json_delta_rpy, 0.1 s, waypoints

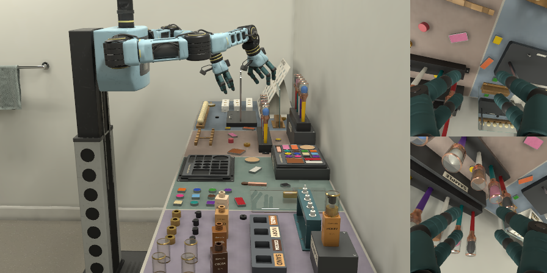R 594 142 1098, 36 34 -87, -71 70 -1, 46, tips 19 -31 131, 19 31 131, -19 31 131, -19 -31 131. L 433 300 1031, 33 9 -94, -26 97 1, 46, tips 18 31 131, 19 -31 131, -19 -30 131, -19 30 131. Base. Camera 487 -1909 1424, -7 96 -27, 100 7 -2

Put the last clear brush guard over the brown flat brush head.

{"right": {"position": {"x": 8.7, "y": 8.3, "z": 43.6}, "rotation": {"roll": 0.5, "pitch": 0.1, "yaw": -0.7}, "thumb": {"thumb_x": 0.0, "thumb_y": -0.2, "thumb_z": 0.0}, "index": {"index_x": 0.0, "index_y": 0.4, "index_z": 0.0}, "middle": {"middle_x": 0.0, "middle_y": -0.4, "middle_z": 0.3}, "ring": {"ring_x": 0.0, "ring_y": -0.4, "ring_z": 0.3}}, "left": {"position": {"x": -0.1, "y": 0.1, "z": -0.3}, "rotation": {"roll": -0.6, "pitch": 0.5, "yaw": 0.0}, "thumb": {"thumb_x": 0.0, "thumb_y": -0.2, "thumb_z": -0.3}, "index": {"index_x": 0.0, "index_y": -0.5, "index_z": 0.0}, "middle": {"middle_x": 0.0, "middle_y": -0.4, "middle_z": 0.1}, "ring": {"ring_x": 0.0, "ring_y": 0.1, "ring_z": 0.0}}, "base": {"forward": 0.1, "left": 0.1, "turn_left": 0.0}}
